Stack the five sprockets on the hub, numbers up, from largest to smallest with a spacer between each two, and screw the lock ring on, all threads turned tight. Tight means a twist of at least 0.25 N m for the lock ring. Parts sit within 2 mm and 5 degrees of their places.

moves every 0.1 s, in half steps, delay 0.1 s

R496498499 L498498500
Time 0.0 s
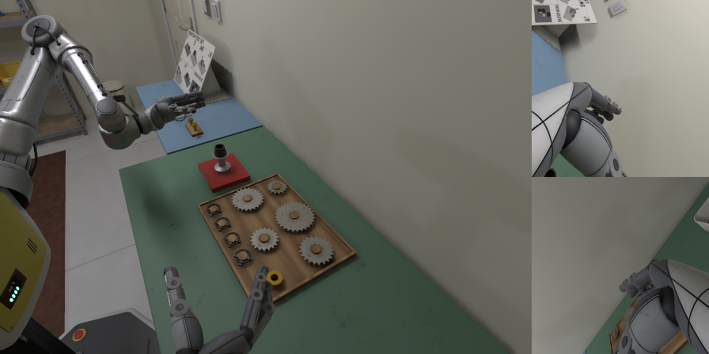C540 R482588302489503599595531510104t509490633i525612635m507613635r489613631e407588184 L447592447599485502499484401104t509510633i525388635m507387635r489387631e346553468

Lt500502500i500498499m500499500
Lt499509497i500488495m500493497r500497499
Lt498519490i500479487m500484490r500492495
Lt497524485i500475480m500476483r500482488
Lt498520486i500481482m500478482r500475481
R498498500 Lt499512490m500488488r500482486
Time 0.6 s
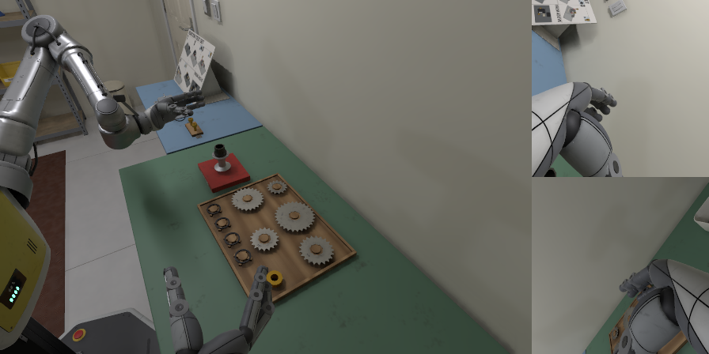C540 R482588302489503599595531510104t509490633i525612635m507613635r489613631e407588184 L447592447599485502499484401104t507528624i525369624m507372626r489378626e346553468

Lm500493492
Lt500502498m500497497r500495494
hold
R496496499 L498496501
R496488499e502490500 L498488501e502488500
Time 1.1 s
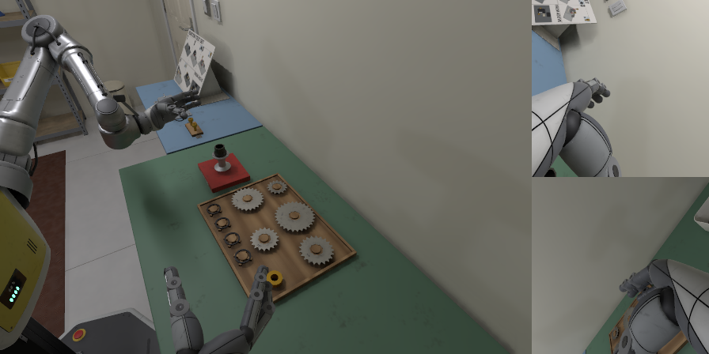C540 R482588302489503599595531510104t509490633i525612635m507613635r489613631e407588184 L447592447599485502499484401104t506539615i525358612m507357612r489358609e346553468

R496476499e502478500 L496476501e504476499
R498464500e502468500 L496466499e504462499
R498456500e502460500 L498456500e502460499
R496446499e501450502 L498446500e496456499
R496444499e500448502 L498444501e494456501
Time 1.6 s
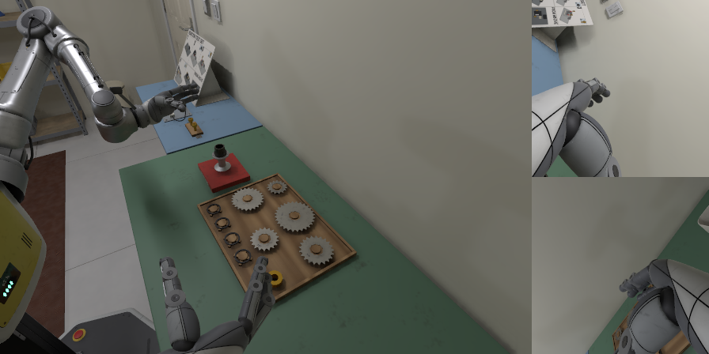C540 R482581302489503599595531510104t509490633i525612635m507613635r489613631e407582184 L447585447599485502499484401104t506539615i525358612m507357612r489357608e346547468

R496450499e502454500 L496450501e498456500
R498454500e502458500 L498454501e504454499
R498456500e502458500 L498456500e506454499
R498454500e502458500 L498456500e504454499
R496454499e502458500 L498454500e502456499
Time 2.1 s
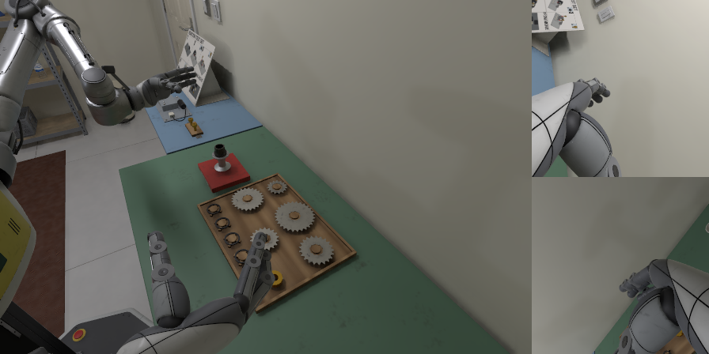C540 R482568302489503599595531510104t509490633i525612635m507613635r489613631e407569184 L447573447599485502499484401104t506539615i525358612m507357612r489357608e345535468

R496456499e502460500 L498456501e502456499
R496456499e502458500 L498456501e502456499
R496456499e502460500 L498456500e504456499
R496456499e502460500 L498456500e504456499
R496456499e502458500 L496456499e504456499
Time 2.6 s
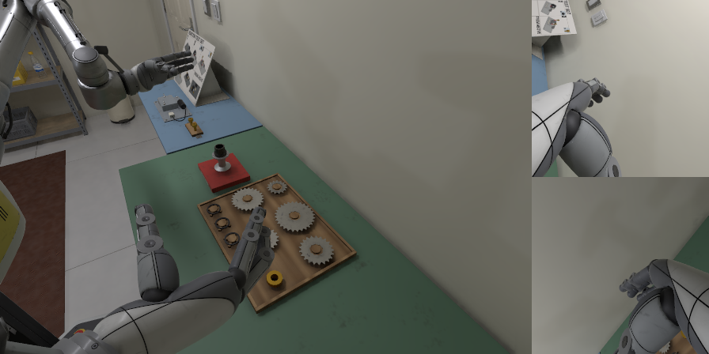C540 R482557302489503599595531510104t509490633i525612635m507613635r489613631e406558184 L447562447599485502499484401104t506539615i525358612m507357612r489357608e345524468

R498454500e502456500 L496454501e502456500
R496454499e502456500 L498454501e502454499
R496454499e502458500 L498456501e504456499
R496456499e502458500 L498456500e504454499
R498456500e504458501 L496456499e504454499
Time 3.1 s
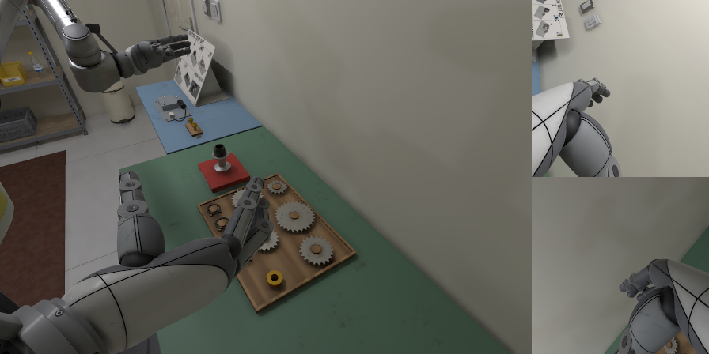C540 R482546302489503599595531510104t509490633i525612635m507613635r489613631e406547184 L447550447599485502499484401104t506539615i525358612m507357612r489357608e345513468

R496460499e502460500 L498460500e507454497
R496468499e502468500 L498468500e513456497
R496478499e502478499 L498478501e511468498
hold
hold
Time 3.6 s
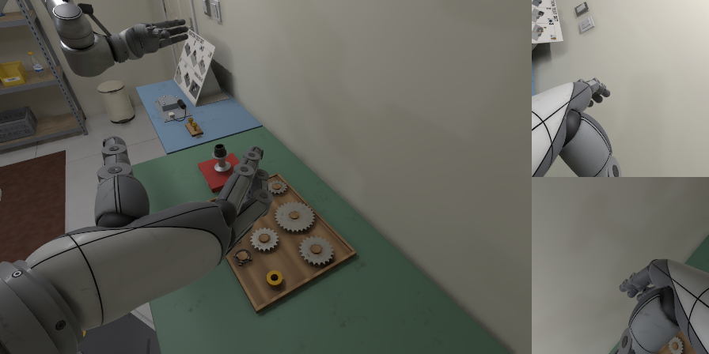C540 R482537302489503599595531510104t509490633i525612635m507613635r489613631e407538184 L447542447599485502499484401104t506539615i525358612m507357612r489357608e346502468

hold
hold
hold
L496498499 B501499500
B505493500
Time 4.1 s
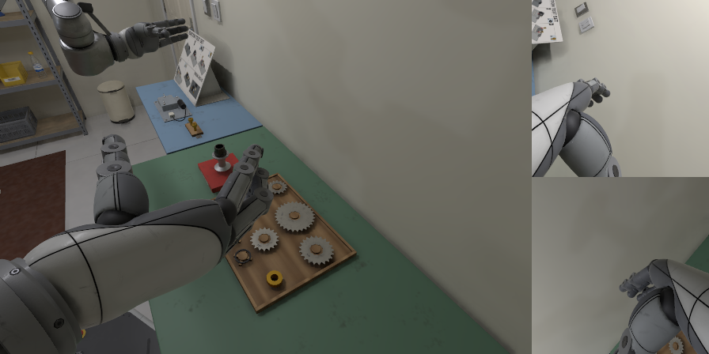C540 R482537302489503599595531510104t509490633i525612635m507613635r489613631e407537184 L447541447599485502499484401104t506539615i525358612m507357612r489357608e346502468

B512483500
B520471500
B527462500
B533454499
B536449499
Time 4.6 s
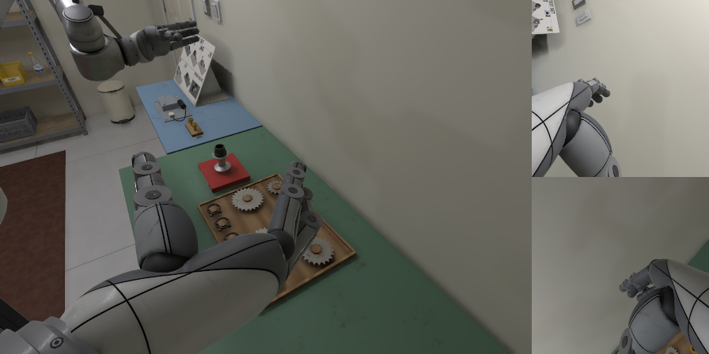C540 R494537292489503599595531510104t509490633i525612635m507613635r489613631e417538175 L459541437599485501499484401104t506539615i525358612m507357612r489357608e357501459

B537447500
B536450500
B533454499
B528461499
B521470500
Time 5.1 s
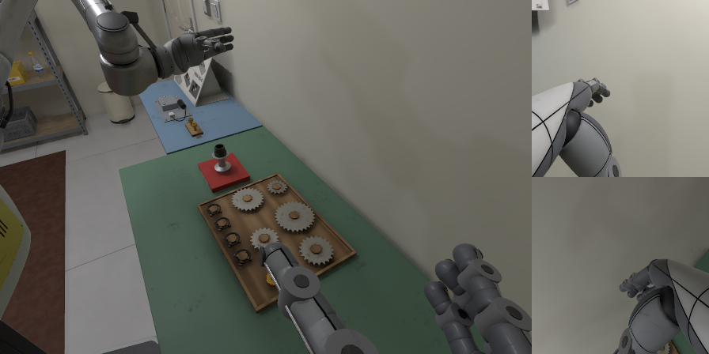C540 R518537271489503599595531510104t509490633i525612635m507613635r489613631e440537155 L483541416599485501499484401104t506539615i525358612m507357612r489357608e381502439

B513481500
hold
hold
hold
hold
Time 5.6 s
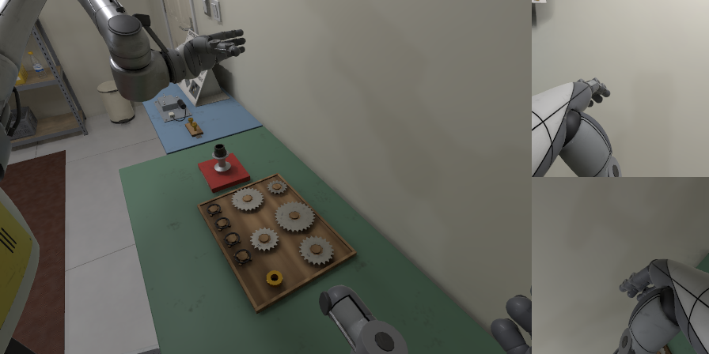C540 R523536266489503599595531510104t509490633i525612635m507613635r489613631e448537148 L488541411599485502499484401104t506539615i525358612m507357612r489357608e388502432

hold
R503502495
hold
hold
hold
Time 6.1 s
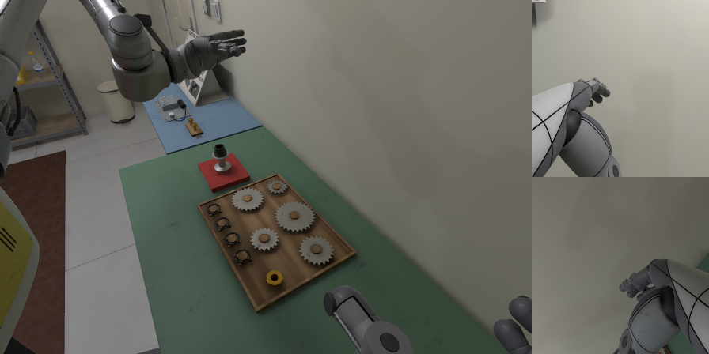C540 R524537266489503599595531510104t509490633i525612635m507613635r489613631e448537148 L489541410599485501499484401104t506539615i525358612m507357612r489357608e389502432

hold
Lt500498503r496503505
Lt501489510r498503505
Lt502480514r499505506
Lt501486510r501511507
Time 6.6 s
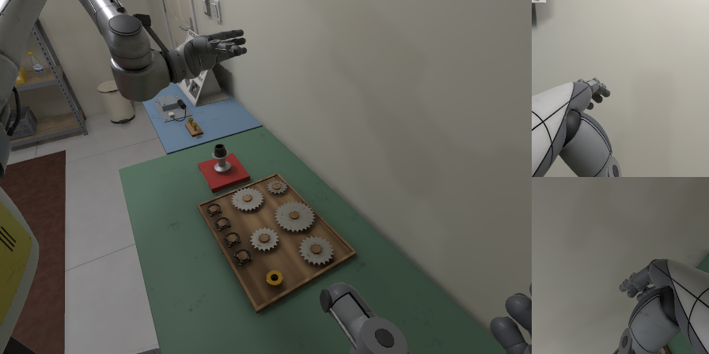C540 R524537266489503599595531510104t509490633i525612635m507613635r489613631e448537148 L489541411599485501499484401104t506533621i525358612m507357612r486359612e389502432

Lt502486508r500512506
Lt502488505r498512506
Lt502487505r495512505
Lt501493502r495513504
Lr497513504
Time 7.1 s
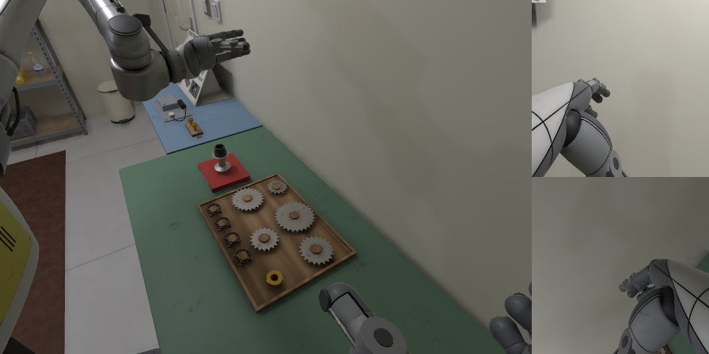C540 R524537266489503599595531510104t509490633i525612635m507613635r489613631e448537148 L489541411599485501499484401104t509510633i525358612m507357612r483378622e389502432

Lt500499500r500512503
Lt500503499r501512502
Lt499504499r501512502
Lr501512501
Lt500499500r501512500
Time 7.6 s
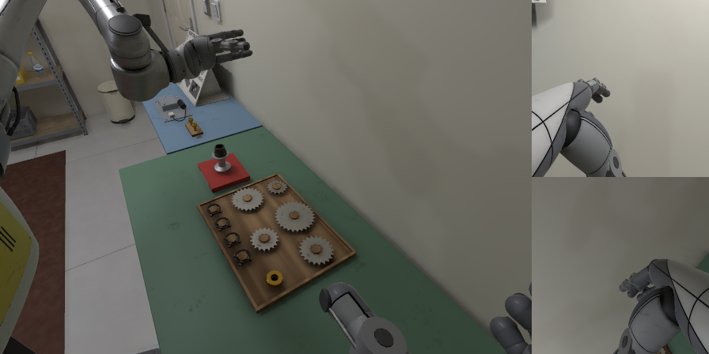C540 R524537266489503599595531510104t509490633i525612635m507613635r489613631e448537148 L489541411599485501499484401104t509511632i525358612m507357612r482396625e389502432

L496500501t501494501r501512500
L495506503497500503500r501512499
L492518508494498509500t500498500r501512498
L487532513491496514500t500502500r502512498
L481548518487494520500r502511497e491502502
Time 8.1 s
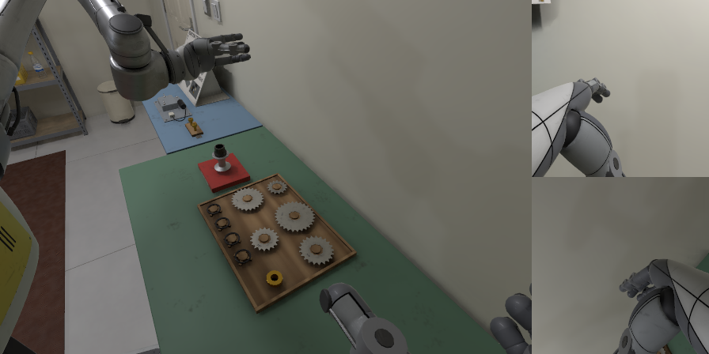C540 R524537266489503599595531510104t509490633i525612635m507613635r489613631e448537148 L488543411599488502500482402104t509507633i525358612m507357612r484415625e388502433

L475562519481494526500r501511497e485502503
L467574517474494531500t500499500r501511496e478506505
L460586513467494533500t500498500r501510496e471512508
L452596505459492536500r501510495e469516509
L445602491452492538500r501510495e469520511
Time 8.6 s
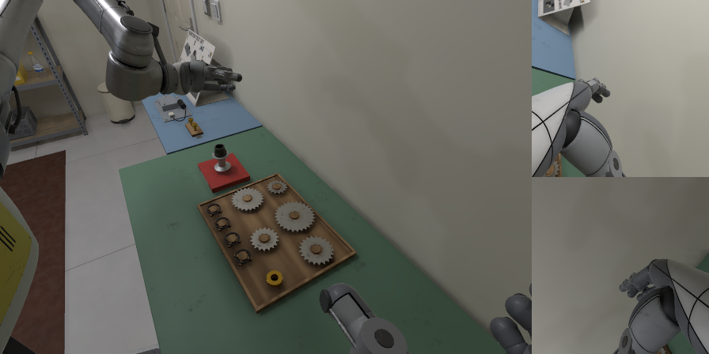C540 R524537266489503599595531510104t509490633i525612635m507613635r489613631e448537148 L481564416599515508513462408104t509508633i525358612m507357612r486434619e383504434

L440604474444494538500t500501500r501509494e466522513
L437600454434494536500r501509494e462526514
L438590432427494532500r501508493e461532516
L444574413417494528500t500498500r501508493e461542516
L456552397413492521500t501493501r500507493e465544517
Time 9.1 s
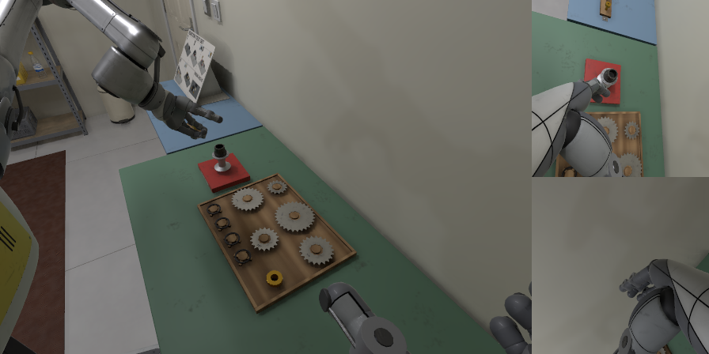C540 R524537266489503599595531510104t509490633i525612635m507613635r489613631e448537148 L466589407590544498533429438104t509508633i525358612m507357612r488447610e374511437

L473526387406488515500t502489501r501507493
L488500384401484510500t502489501r501506492e471556518
L509472391399480503500r501506492e473566518
L530448408400474497500r500505492e477572519
L549434433400468495500r500505492e483574519
